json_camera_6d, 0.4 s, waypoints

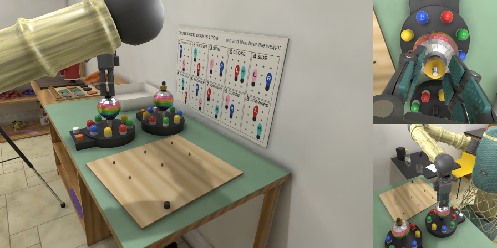R -309 -135 987, -6 92 39, -26 -39 88, 37. Camera 1305, 5 -92 -39
{"arm": {"position": [-0.309, -0.135, 0.987], "rotation": [-0.964, 0.049, -0.261, -0.258, -0.394, 0.882], "gripper": 0.037}}

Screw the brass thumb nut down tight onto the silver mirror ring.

{"arm": {"position": [-0.309, -0.134, 0.987], "rotation": [-0.429, 0.335, -0.839, -0.901, -0.221, 0.372], "gripper": 0.037}}
